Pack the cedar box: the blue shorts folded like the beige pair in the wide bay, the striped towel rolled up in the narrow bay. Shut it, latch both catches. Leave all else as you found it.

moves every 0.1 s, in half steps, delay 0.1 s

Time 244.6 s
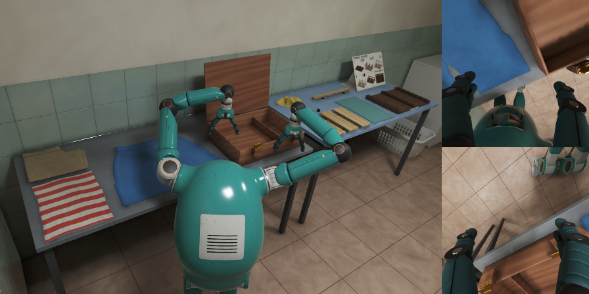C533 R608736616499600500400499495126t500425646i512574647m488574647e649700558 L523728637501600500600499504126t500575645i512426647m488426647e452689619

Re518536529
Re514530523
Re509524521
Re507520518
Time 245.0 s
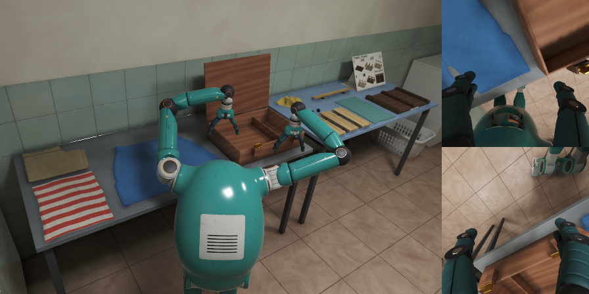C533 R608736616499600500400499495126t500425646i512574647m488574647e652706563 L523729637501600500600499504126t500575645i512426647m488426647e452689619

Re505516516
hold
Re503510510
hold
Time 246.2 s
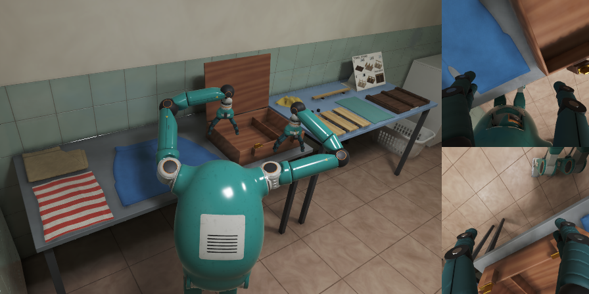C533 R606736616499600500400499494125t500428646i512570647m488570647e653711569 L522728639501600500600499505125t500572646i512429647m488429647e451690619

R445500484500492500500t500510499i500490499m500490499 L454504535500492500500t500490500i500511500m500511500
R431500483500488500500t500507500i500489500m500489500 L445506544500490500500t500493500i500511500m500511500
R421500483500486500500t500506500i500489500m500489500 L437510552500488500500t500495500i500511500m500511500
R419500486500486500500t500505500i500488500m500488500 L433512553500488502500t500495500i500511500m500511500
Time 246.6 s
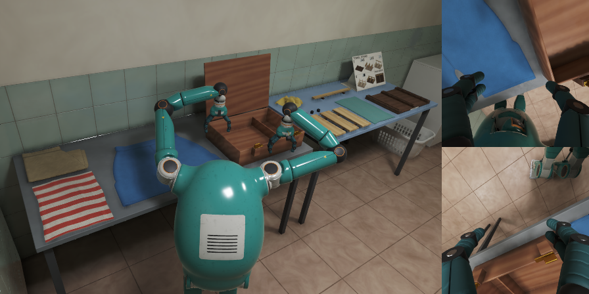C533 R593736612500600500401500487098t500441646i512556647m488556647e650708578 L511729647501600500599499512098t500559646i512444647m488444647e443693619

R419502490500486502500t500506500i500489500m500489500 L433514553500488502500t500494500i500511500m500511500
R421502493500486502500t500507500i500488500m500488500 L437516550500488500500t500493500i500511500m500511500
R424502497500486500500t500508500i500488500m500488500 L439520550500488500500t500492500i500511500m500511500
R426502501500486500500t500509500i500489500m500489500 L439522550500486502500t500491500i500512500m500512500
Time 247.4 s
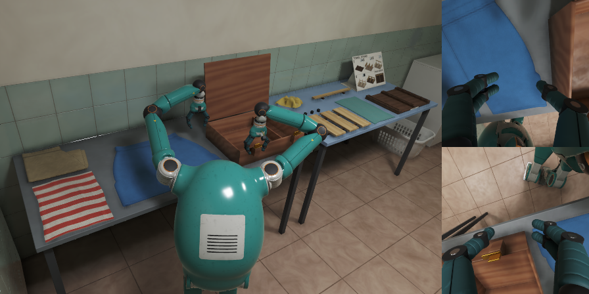C533 R560737610500600500406500466059t500458646i512535647m488535647e630699606 L483738669501600499595500530060t500542646i512465647m488465647e431701619

R430514527500488500500t500510498i500490498m500490498e439486548 L443528546502488502500t500494499i500507499m500507499
R426520535500488500500t500502500i500499500m500499500e435492551 L445528544500488502500t500497500i500501500m500501500
R427526539500488502500t500510499i500494499m500494499 L447530544500488500500t500495500
R431532541500488502500t500501501i500504501m500504501 L447532544500488500500t500495499i500502499m500502499
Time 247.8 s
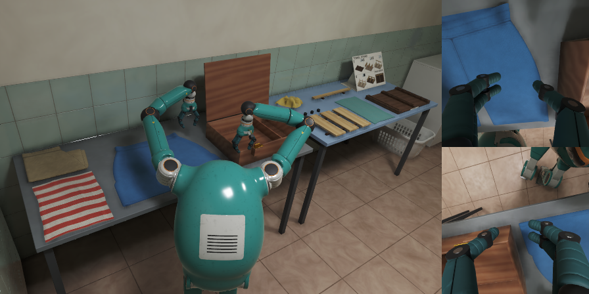C533 R544741617501600499409500458047t500465645i512529646m488529646e615697617 L471744679500600499592500539051t500537646i512469647m488469647e429705620

R437536540502490500500 L447536542500488502500t500498500i500499500m500499500
R450542536502490500500t500498500 L451540540502490500500
R462546529500488502500t500499500 L451546540502492500500
R475552522500492502500e481522517 L450552538500490502500
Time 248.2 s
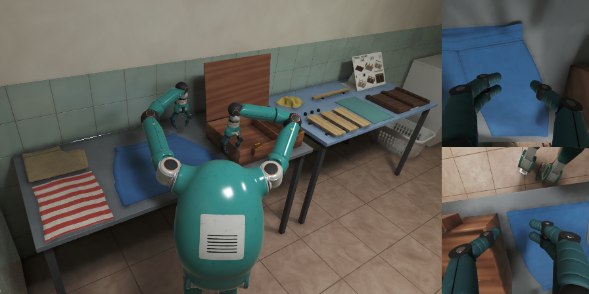C533 R532749625501600500413500450049t500466646i512532647m488532647e604702625 L459753688501600500588500547049t500534646i512468647m488468647e428710622

R485560517502494500500i500501500m500501500 L454556537500490502500
R491562511502496500500 L460550533502492500500
R494558506 L468542526502494500500
R496544504500498502500 L475534518500496500500
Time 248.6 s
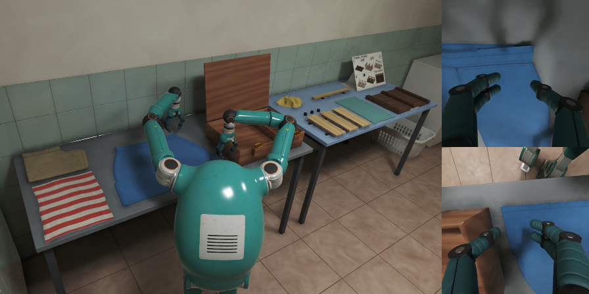C533 R528762628500600500415500447050t500466646i512533647m488533647e602708628 L449764696500600500585500553050t500534646i512467647m488467647e430717624

R498532502 L485524513500496500500
R500518500 L490512507
hold
hold
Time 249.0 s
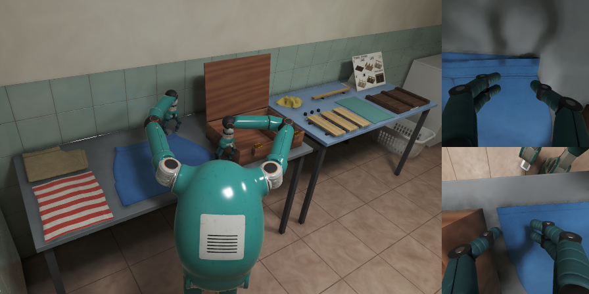C533 R528768628500600500416500446050t500466646i512533647m488533647e603711629 L446768698500600500584500554050t500534646i512467647m488467647e431719625

hold
R500510500 L502510502
R500520498 L502520504
R500526498 L500526504
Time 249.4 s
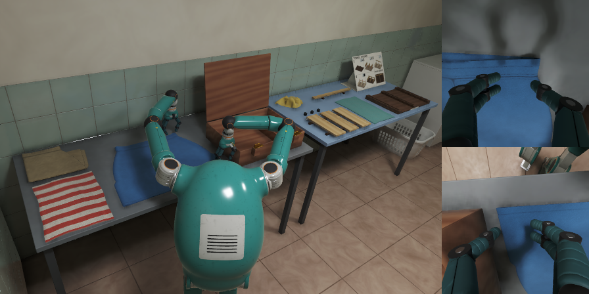C533 R528770628500600500416500446050t500466646i512533647m488533647e603712630 L446770698500600500584500554050t500534646i512467647m488467647e431720626

R498526498500498500500e496504502 L500526502
R498526498e496504502 L502526502
R500522498e496508502 L500524502
R500514498e498508502 L500516502
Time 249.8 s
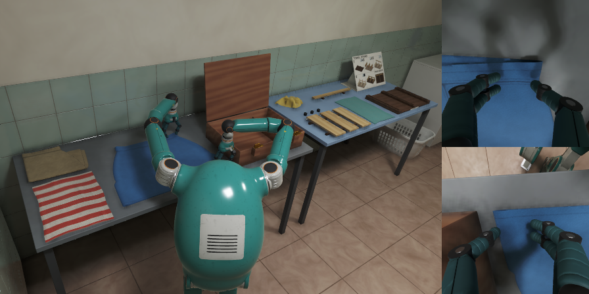C533 R528775628500600500416500445050t500466646i512533647m488533647e602713630 L446775699500600500584500554050t500534646i512467647m488467647e431722626

hold
R500500500
hold
hold
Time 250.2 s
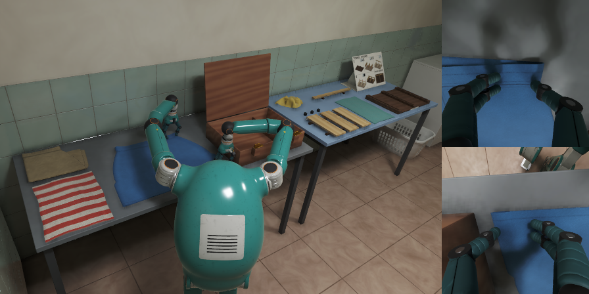C533 R528777627500600500416500445050t500466646i512533647m488533647e602714630 L446777699500600500584500554050t500534646i512467647m488467647e431723626

R500502500 L500502500
R500504500 L500504500
R500506500 L500506500
R500506500 L500508500
R500506500 L500508500
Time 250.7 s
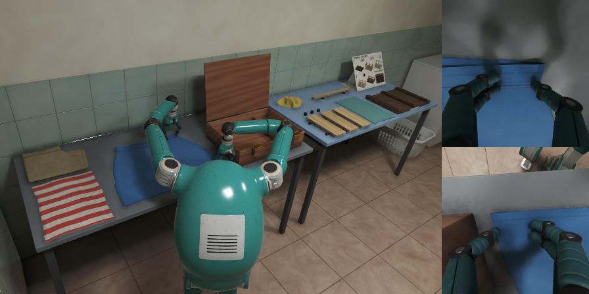C533 R528778627500600500416500445050t500466646i512533647m488533647e602715631 L446778699500600500584500554050t500534646i512467647m488467647e431723626

R500506500 L500506500
R500506500 L500506500
R500506500 L500508500
R500506500
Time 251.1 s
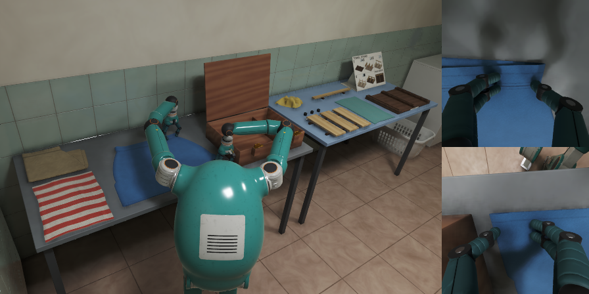C533 R528779627500600500416500445050t500466646i512533647m488533647e602715631 L447778699500600500584500554050t500534646i512467647m488467647e431724626

R500506502
R500506502
R500506500
hold
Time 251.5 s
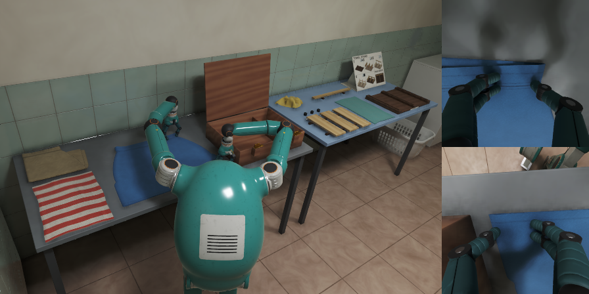C533 R528780627500600500416500445050t500466646i512533647m488533647e602716631 L447778699500600500584500554050t500534646i512467647m488467647e431724626

hold
R500502502500500498500
R500504502
L498508500
R500506500 Lm500499500
Ri500501500m500501500 L500508500500500502500
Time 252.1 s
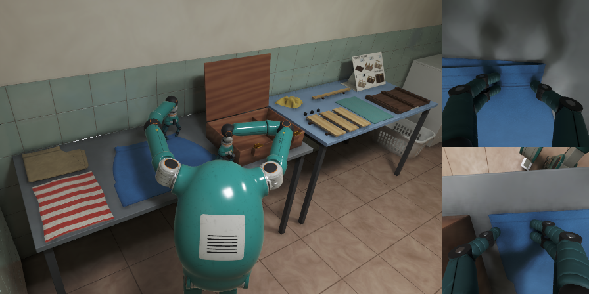C533 R528780627500600500416500445049t500466646i512533646m488532647e602716631 L446778699500600500584500554050t500534646i512467647m488467647e431724626

R500506502 Lt500500499
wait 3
Li500499500
Rt500504500i500497500m500497500 Lt500497501i500504500m500504500
Rt500505500i500496500m500496500 L498508500t500496501i500505500m500505500
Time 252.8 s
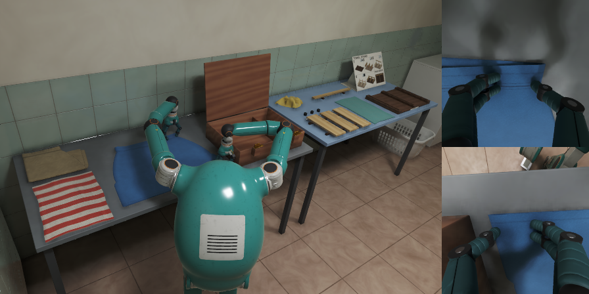C533 R528780627500600500416500445049t500466646i512533646m488532646e602716631 L446778699499600501584500554049t500534645i512467646m488467646e431724626

Rt500505500m500495500
Rt500505500i500496501 L500510500t500495500i500505500m500505500
R502506502t500505500i500496501m500496501 Lt500495500i500505500m500505500
Rt500505500i500496501m500496501 L500508500t500495500i500505500m500505500
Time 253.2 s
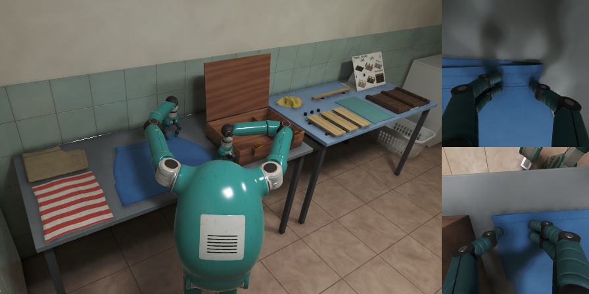C533 R527780627500600500416500445039t500472646i512529646m488529646e602716631 L446778699500600501584500554041t500530645i512472646m488472646e430724626

Rt500505500i500495500m500495500 Lt500495500i500505500m500505500
R502508502t500505500i500495500m500494500 Lt500495500i500505500m500505500
Rt500505500i500495500m500494500 Lt500495500i500505500m500505500
R502506502t500505500i500495500m500495500 Lt500495500i500505500m500505500
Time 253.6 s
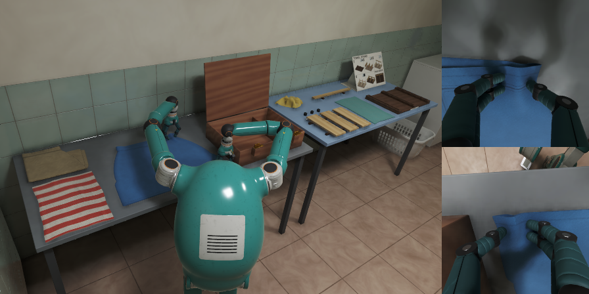C533 R527780627499600500416499445030t500478646i512525646m488525647e602716631 L446778699500600501584500554032t500525645i512476647m488476647e430723626

Rt500505500i500495500m500495500 Lt500495500i500505500m500505500
Rt500505500i500495500m500495500 Lt500495500i500505500m500505500
Rt500505500i500495500m500495500 Lt500495500i500505500m500505500
Rt500505500i500495500m500495500 Lt500495500i500505500m500505500
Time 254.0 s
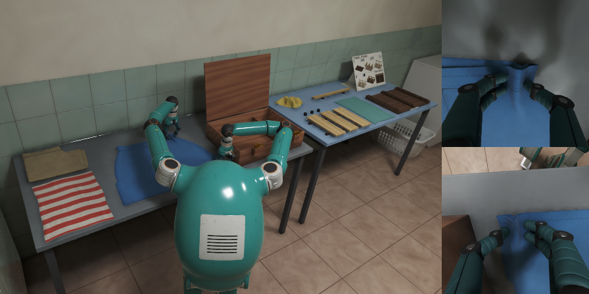C533 R527780627500600500416500445020t500484646i512520646m488520647e602716631 L446778699500600501584500554023t500521645i512480647m488480647e430723626

Rt500505500i500495500m500495500 Lt500495500i500505500m500505500
Rt500506500i500495500m500495500 Lt500495500i500505500m500505500
Rt500506500i500495500m500495500 Lt500495500i500505500m500505500
R502508500t500506500i500495500m500495500 Lt500495500i500505500m500505500
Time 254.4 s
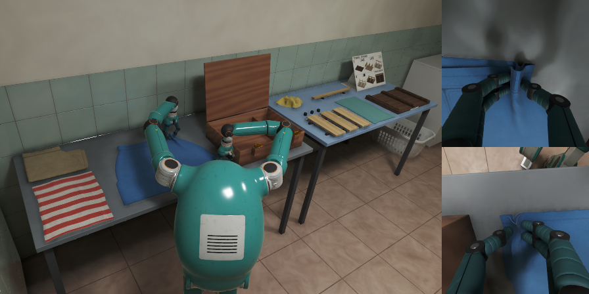C533 R527780628500600500416500445010t500489646i512516647m488516647e602716631 L446778699499600501584500554014t500516645i512485647m488485647e430723626

Rt500506500i500495500m500494500 Lt500495500i500505500m500506500
R502506500t500506500i500495500m500494500 Lt500495500i500505500m500506500
Rt500501499i500494499m500494499 Lt500495500i500506500m500506500
Ri500493499m500493499 Lt500494500i500506500m500506500
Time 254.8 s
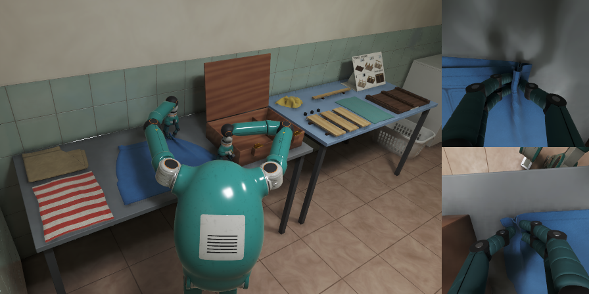C533 R527780627500600500416500445004t500492647i512514647m488513648e602716631 L446778699499600501584500554006t500512646i512489647m488489647e430723626

Ri500493499m500498499 Lt500499499i500507499m500507499
Li500508499m500503499
Ri500494499 Lt500491496i500507497m500507497
Rt500506497i500495498m500495498 L500508502t500480491i500514493m500514493
Rt500516492i500488494m500488495 Lt500471485i500520489m500521489
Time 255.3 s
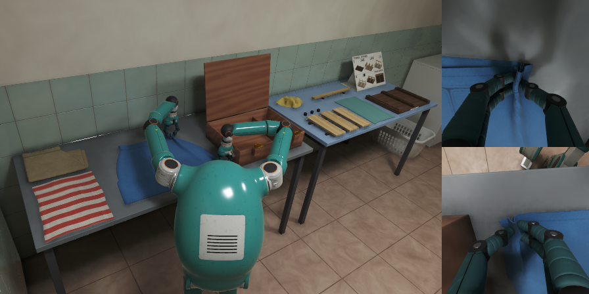C533 R527780627500600500416500445003t500491646i512510647m488511647e602716631 L446778699499600501584500554002t500512646i512492647m488492647e430723626

Rt500525486i500481490m500480491 Lt500470483i500522488m500522488
Rt500526484i500479489m500479490
hold
L498508500
L498510500
hold
L498508502m500521489
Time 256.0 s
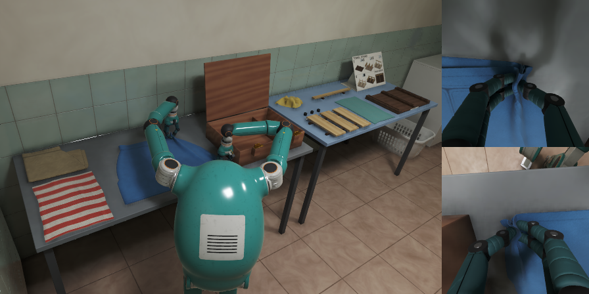C533 R527780627500600500416500445000t500494644i512509646m488509646e602716631 L447778699500600501584500554000t500510645i512492647m488493646e430723626

R504508500
hold
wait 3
R502506500 L498510500
hold
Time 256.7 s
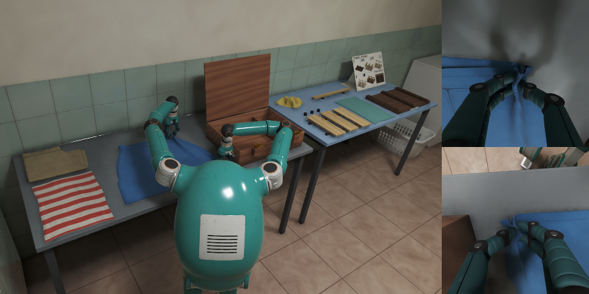C533 R527780627500600500416500445000t500494644i512509646m488509646e602716631 L447778699500600501584500554000t500510645i512492647m488493646e430723626

hold
L498508502
hold
R504508500
hold
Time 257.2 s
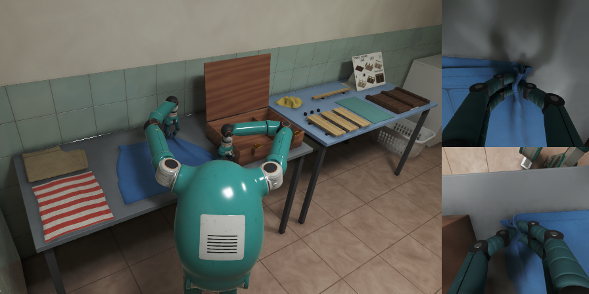C533 R527780627500600500416500445000t500494644i512509646m488509646e602716631 L447778699500600501584500554000t500510645i512492647m488493646e431723626

hold
hold
R502506500
L498510500
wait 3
R502498500 L498506500
R502488498 L496500500
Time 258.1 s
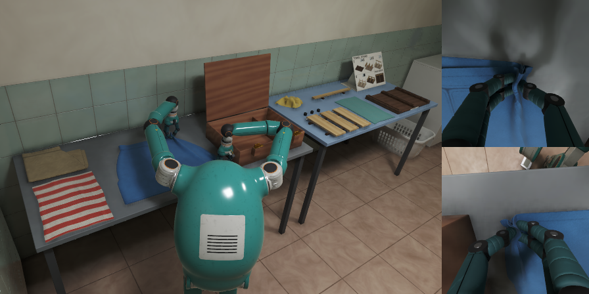C533 R527780627500600500416500445000t500494644i512509646m488509646e602716631 L447778699500600501584500554000t500510645i512492647m488493646e430723626

R498472498 L496494500
R494460496 L496486500498500498500
R489454493 L496482498
R489456491500502500500 L496482498
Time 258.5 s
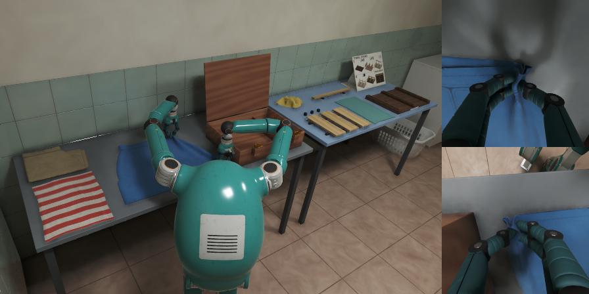C533 R526773627500600500416500445000t500494644i512508646m488509646e600712630 L446776699500600499584500554000t500510645i512492647m488493646e431722626

R487458491 L496482498
R485460491 L494482498
R483460489 L494482496
R481462487e480472495 L494482496
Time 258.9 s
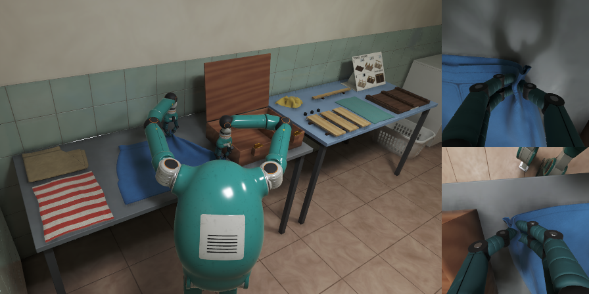C533 R523764625500600500416500446000t500494644i512508646m488509646e597707630 L445772698500600499584500554000t500510645i512492647m488493646e430720625

R479462485 L494482496
R475462484 L492482497
R473464482 L490484495
R471464482 L490484495
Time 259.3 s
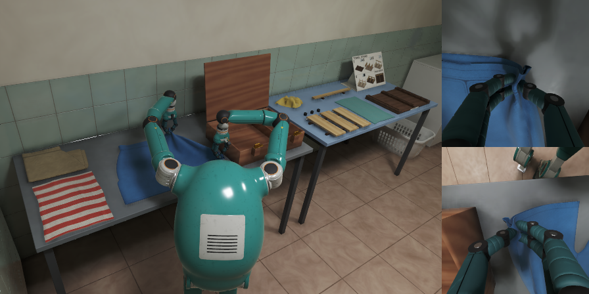C533 R518755621500600500416500446000t500494644i512508646m488509646e591702629 L443768697500600500584500554000t500510645i512492647m488493646e429719624

R471466480 L490484495
R469470480 L490486495
R475478484 L492490495
R483484489 L494492496
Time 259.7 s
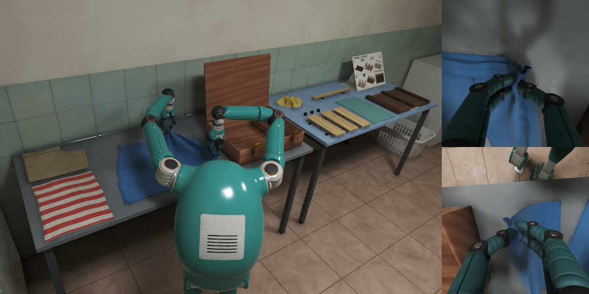C533 R512748617500600500416500446000t500494644i512508646m488509646e584698628 L441765696500600500584500554000t500510645i512492647m488493646e427717623

R492492495
hold
R500500500
hold
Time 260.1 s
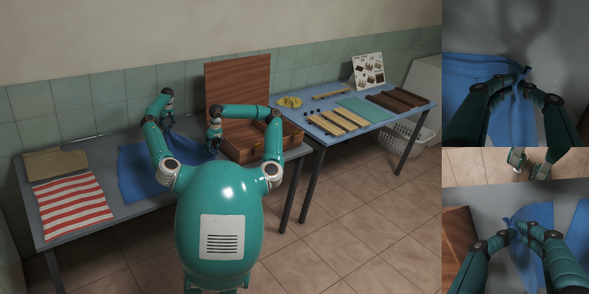C533 R510747616500600500416500446000t500494644i512508646m488509646e583697628 L441764696500600500584500554000t500510645i512492647m488493646e427717623

hold
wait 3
B499502500
B496507499
L498500498 B493512498
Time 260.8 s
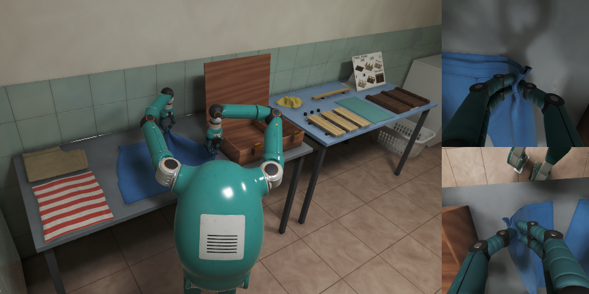C533 R510747616500600500416500446000t500494644i512508646m488509646e582697627 L440764695500600499584500554000t500510645i512492647m488493646e426717622

B490516497
B488520496
B486524495
B484527494
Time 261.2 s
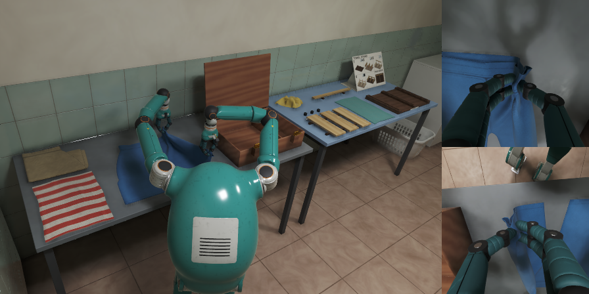C533 R502747610500600500415500447000t500494644i512508646m488509646e575697621 L434764690500600499585500553000t500510645i512492647m488493646e418717618

B482530494
B480533494
B479535494
B478537493
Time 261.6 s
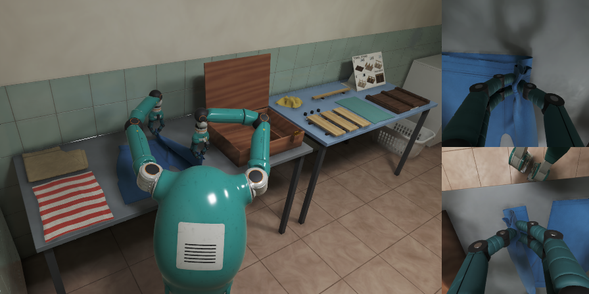C533 R490747601500600500414500449000t500494644i512508646m488509646e563697611 L422764683500600499586500551000t500510645i512492647m488493646e406717611

B478537492
B478536493
B479536493
B479535493
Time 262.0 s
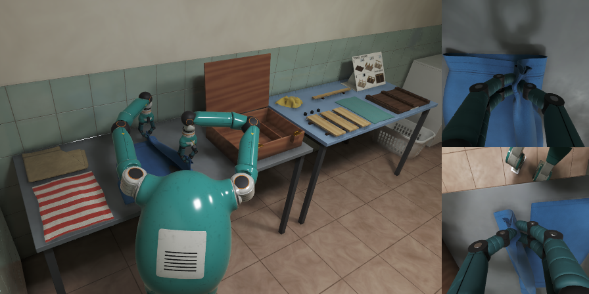C533 R475747592500600500413500451000t500494644i512508646m488509646e549697600 L410764675500600499587500550000t500510645i512492647m488493646e392717603

B480533494
B482530494
B484527495
B486524495
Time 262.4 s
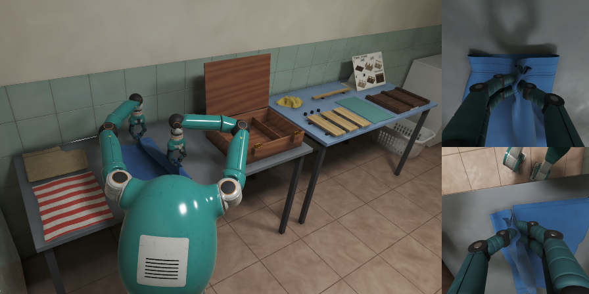C533 R463747584500600500412500452000t500494644i512508646m488509646e537697590 L399764668500600500588500548000t500510645i512492647m488493646e380717597

B488520496
B491515497
B494511498
B496506499
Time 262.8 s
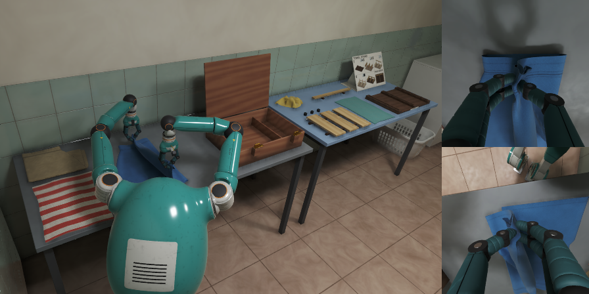C533 R457747580500600500412500453000t500494644i512508646m488509646e530697586 L394764664500600500588500547000t500510645i512492647m488493646e374717593

hold
hold
hold
hold
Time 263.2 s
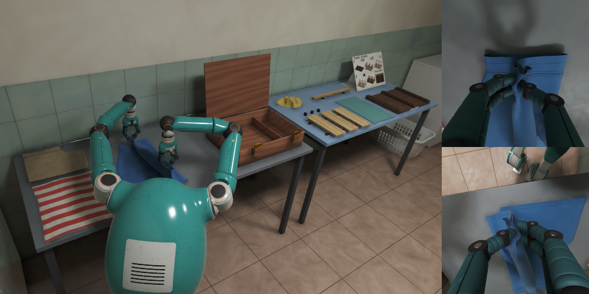C533 R456747580500600500412500453000t500494644i512508646m488509646e530697585 L394764664500600499588500547000t500510645i512492647m488493646e374717593

hold
hold
hold
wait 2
Le498514502
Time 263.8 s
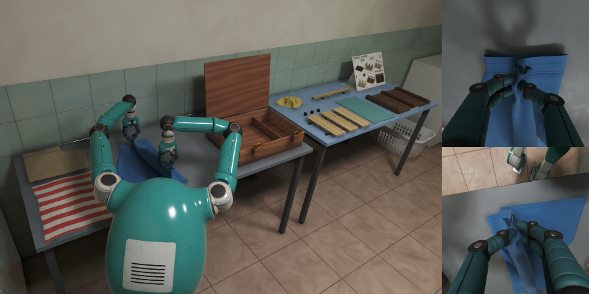C533 R456747579500600500412500453000t500494644i512508646m488508646e530697585 L393764664500600499588500547000t500510645i512492647m488493646e374717593

Le496524502
Rm500481491 Le498528506
L500498502e500524504
Le502526504
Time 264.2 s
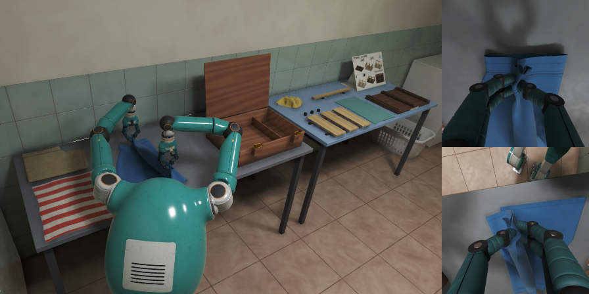C533 R456747579500600500412500453000t500494644i512508646m488508646e530697585 L393764664501600499588500547000t500510645i512492647m488493646e373722594

Re500498500 Le504526506
Le508534505
Le508530505
Le508524503
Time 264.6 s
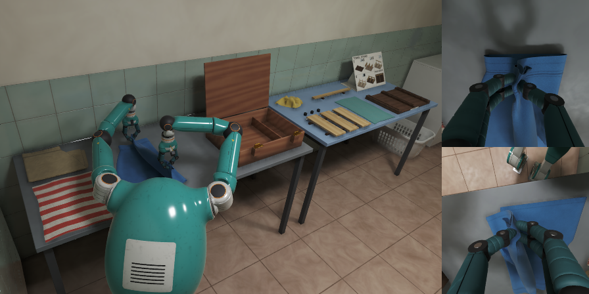C533 R456747579500600500412500453000t500494644i512508646m488508646e530697585 L393764664501600499588500547000t500510645i512492647m488493646e375728595

L500498500e510524503
Le512522503
Le512522503
R498500498 L500500502502500500500e510518505
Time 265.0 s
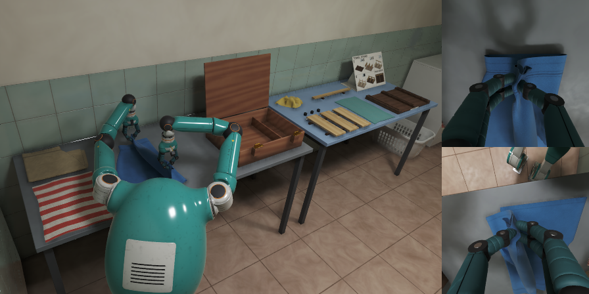C533 R456747579500600500412500453000t500494644i512508646m488508646e530697585 L393764664501600499588500547000t500510645i512492647m488493646e377733596

R490502495502500498500
R481504489502498496500 L500500500502498498500
R469508482504498494500 L498502498504498494500
R458512479505498492500 L498504498505498492500
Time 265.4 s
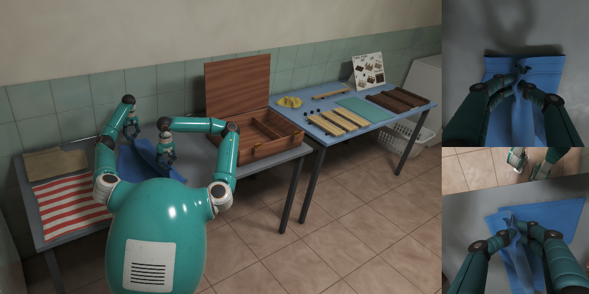C533 R452748577503600502412504453000t500494644i512508646m488508646e524696586 L394764664503600501588497548000t500510645i512492647m488493646e376735596

R454514475505498492500 L498504500507498491500
R454518475505498492500 L498504500507498489500
R454520475507496491500 L498506498505498490500
R456522477507496491500 L498508498505498490500
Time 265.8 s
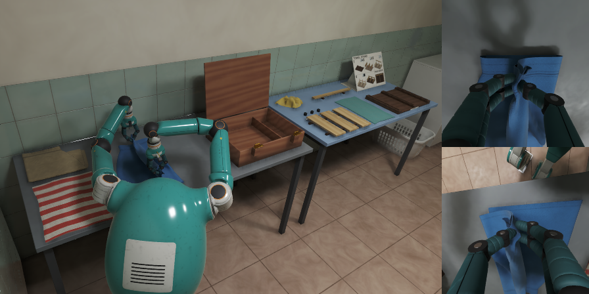C533 R442752572510599506414512451000t500494644i512508646m488508646e509695585 L393765664510599506587488548000t500510645i512492647m488493646e371739594

R458524479505498492500e437494486 L498506500507498489500
R460524479505498490500 L498506500507500489500
R460526479507496489500 L498508498507498489500
R463528481507498487500 L498510498507496487500i500521489
